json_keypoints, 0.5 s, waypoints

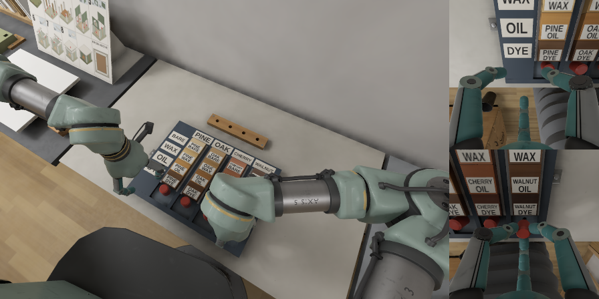R 302 -91 72, 0 0 -100, -64 -77 0, 19, tips 0 -19 146, 15 9 146, -14 8 145. L 341 175 88, 0 0 -100, 35 -94 0, 67, tips 0 41 146, 36 -21 147, -36 -21 147. Base. Camera 212 -118 655, 43 17 -88, 34 -94 -2
{"right": {"points": [301.9, -90.2, 192.2, 314.7, -75.4, 72.2, 289.7, -105.7, 72.2], "thumb": [0.0, -19.4, 145.9], "index": [15.0, 8.7, 145.9], "middle": [-14.0, 8.1, 145.5]}, "left": {"points": [341.1, 174.9, 207.8, 356.3, 134.6, 87.7, 325.9, 215.9, 87.9], "thumb": [0.0, 41.4, 146.5], "index": [35.5, -21.0, 146.7], "middle": [-35.9, -20.8, 146.7]}, "base": [0.0, 0.0, 0.000]}

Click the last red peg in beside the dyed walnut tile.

{"right": {"points": [303.1, -90.3, 190.5, 310.8, -81.3, 70.5, 295.4, -99.9, 70.6], "thumb": [0.0, -1.1, 136.8], "index": [-4.4, -6.9, 132.8], "middle": [5.0, -3.0, 133.4]}, "left": {"points": [341.1, 173.5, 208.7, 356.3, 133.4, 88.5, 325.9, 214.4, 88.8], "thumb": [0.0, 41.0, 146.4], "index": [35.4, -20.9, 146.7], "middle": [-36.4, -20.8, 146.6]}}
